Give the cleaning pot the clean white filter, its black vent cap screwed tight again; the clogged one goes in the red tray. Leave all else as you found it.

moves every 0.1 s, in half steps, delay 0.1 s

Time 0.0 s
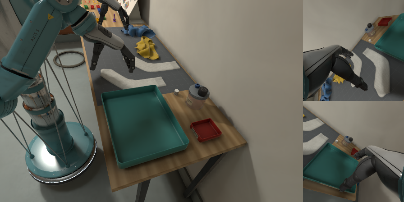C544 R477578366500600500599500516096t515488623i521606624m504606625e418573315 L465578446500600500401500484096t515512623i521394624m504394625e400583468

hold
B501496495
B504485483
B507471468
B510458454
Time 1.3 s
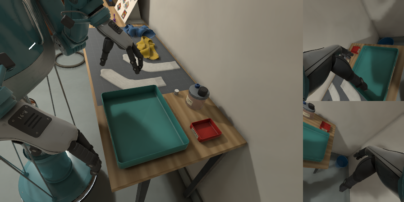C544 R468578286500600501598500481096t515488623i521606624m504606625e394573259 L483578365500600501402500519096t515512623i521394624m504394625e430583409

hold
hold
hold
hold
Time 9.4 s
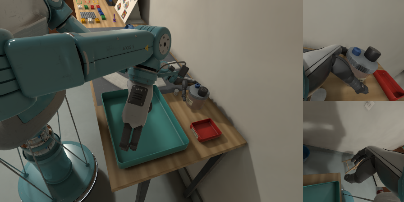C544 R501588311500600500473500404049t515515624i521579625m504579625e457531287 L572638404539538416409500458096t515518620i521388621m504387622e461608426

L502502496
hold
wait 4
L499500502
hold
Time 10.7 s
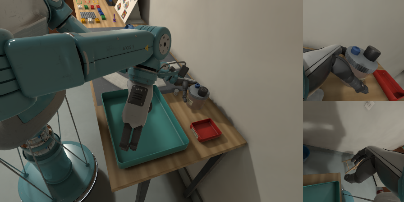C544 R501588311500600500473500404049t515515624i521579625m504579625e457531287 L572638404539538416409500458096t515515622i521392623m504393624e462607426

Lt500488502i500511502m500510501
Lt500492501i500507501m500506501
Lt500499500i500500501m500506501
Lt500497501i500508502
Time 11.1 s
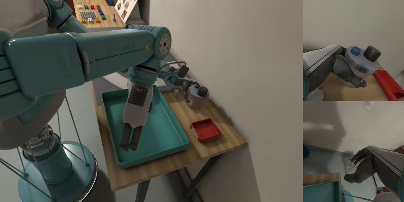C544 R501588311500600500473500404049t515515624i521579625m504579625e457531287 L572638404539538416409500458089t515506624i521401625m504402625e462607426

Lt501482502i499519502m500509500
Lt502467502i499527501m500511500
Lt502467501i499522500
Lt502461502i500525498m500515498
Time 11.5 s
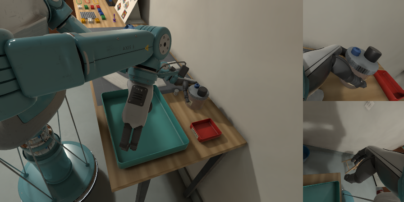C544 R501588311500600500473500404049t515515624i521579625m504579625e457531287 L572638404539538416409500458085t515506624i521406626m504405626e462607426

L500496500m500515499
L500486500t501462502
L498470499
L488450492e475524510
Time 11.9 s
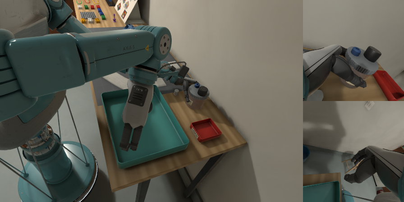C544 R501588311500600500473500404049t515515624i521579625m504579625e457531287 L572635404539538416409500458085t514505625i521406625m504404625e461608426

L474436480e463532519
L455436464500502500500e452538529
L440444450e446536522
L428458439498504499500e444536517
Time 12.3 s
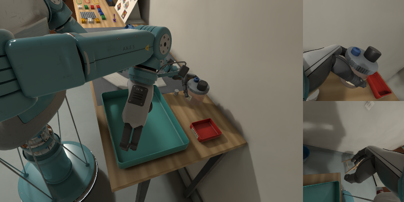C544 R501588311500600500473500404049t515515624i521579625m504579625e457531287 L564624397538539416409500459085t514505625i521406625m504404625e451616430

L425466435496506498500e446532504
L423478434497508501500e448528505
L426482433498506499500t503463502e453522508
L425486435498506499500e454520510
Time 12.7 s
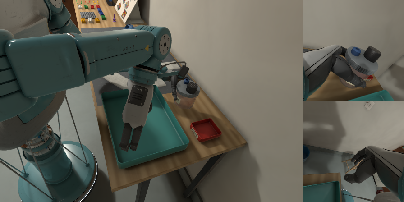C544 R501588311500600500473500404049t515515624i521579625m504579625e457531287 L548619383535538415408499462085t514505625i521406625m504404625e440622431

L423490434498508499500e457516510
L423492434500508500500e460514509
L423496434500506500500e460512504
L423498436498506499500e462512501
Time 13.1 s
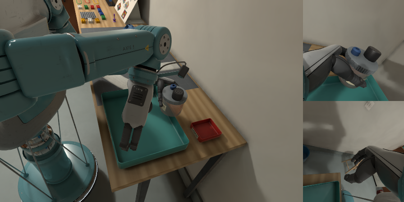C544 R501588311500600500473500404049t515515624i521579625m504579625e457531287 L531618370532538413406500466086t515505625i521405625m504404625e431625432

L426500438e464510500
L436500445500504500500e475506505
L447500455499504502500e485502508
L462500469e487502503
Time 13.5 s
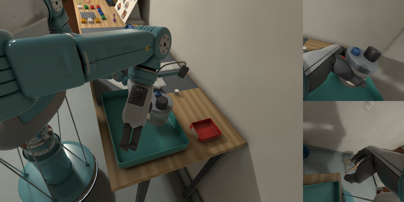C544 R501588311500600500473500404049t515515624i521579625m504579625e457531287 L517618358529538412405499468086t515505625i521405625m504404625e425627433

L476500481500502500500
L489498490
hold
L500498500
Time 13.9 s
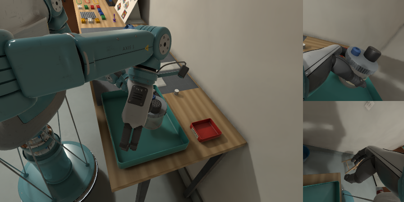C544 R501588311500600500473500404049t515515624i521579625m504579625e457531287 L514618355529538412405499469086t515505625i521405625m504404625e423627432

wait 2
B500501503
B500503510
B500506521
B500509532
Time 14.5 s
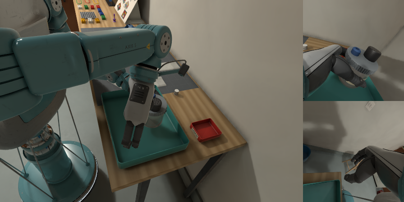C544 R503588316500600500476500403049t515515624i521579625m504579625e459531291 L514618361531538413406499466086t515505625i521405625m504404625e421627434

B501511542
B501514551
B500516559
B500518566
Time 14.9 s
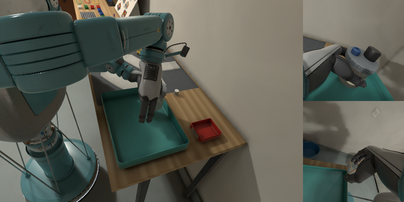C544 R511589345499600500493500400049t515515624i521579625m504579625e471531309 L515618391546538420413499450086t515505625i521405625m504404625e412627445

B500519571
B500520575
B500521577
B500521578
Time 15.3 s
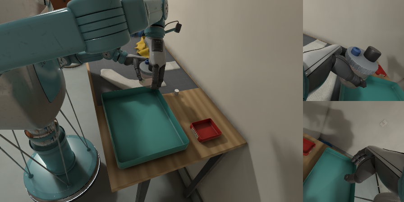C544 R514589380499600500513500401049t515515624i521579625m504579625e482531340 L508618425561538431425499434086t515505625i521405625m504404625e394627459

B500521577
B500520574
Lt504463502i499526500 B500519570
B500517564
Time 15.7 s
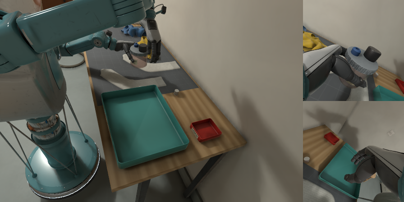C544 R508588418500600500535500406049t515515624i521579625m504579625e487531372 L492618461575538446442499418086t515505625i521405625m504404625e374627468

B500515557
B500513549
B500511540
Lt501464502m501516499 B501508530
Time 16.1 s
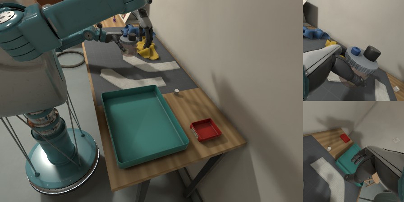C544 R499588443500600499549500413049t515515624i521579625m504579625e486531395 L477618483583538459456499410086t516505625i521405625m504404625e359627472

B501505519
hold
hold
hold
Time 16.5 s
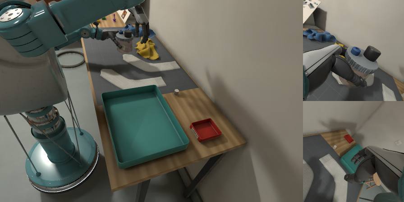C544 R497588448500600500552500415049t515515624i521579625m504579625e485531399 L474618487584538461459499409086t516505625i521405625m504404625e356627472

hold
Lt500463502
hold
hold
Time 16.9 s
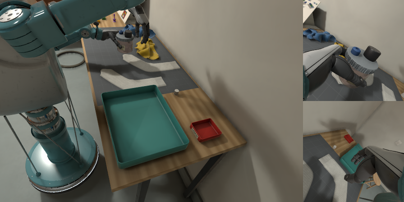C544 R497588448500600500552500415049t515515624i521579625m504579625e485531399 L474618488584538461459499409086t515505625i521405625m504404625e356627472

R499502502500502500500 L505502485e502500501
R496508503500504500500e492494507 L510508467500502500500e502500501
R487526512500506500500e484494519 L517520448e504500497
R478544520500506500500e476500530 L521532437500504500500e505502494
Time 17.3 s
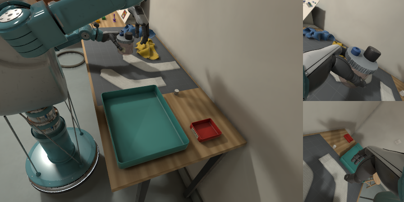C544 R496592450500600500550500413049t515515624i521579625m504579625e483530401 L476621480584538461458499409086t514505625i521405625m504403625e356627472

R470560528500506500500e476520539 L523544429501506498500e507502495
R469566529 L523550429501506498500e509502487
R472564528500504500500e486554536 L521548437500506500500
R476554526501506498500e493562523 L515544449500506500500
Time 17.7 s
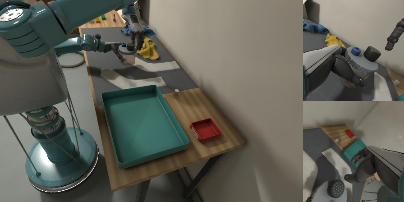C544 R490604455500600499547500412049t515515624i521579625m504579625e479537409 L480630467583538458454500411086t514505625i521405625m504403625e358628468

R481542520503506499500e497558519 L509536469500504500500
R484532514502506501500e496544512 L504528484
R489522508500506500500e495534509 L501522494
R493514505500504500500e496524507 L501516498
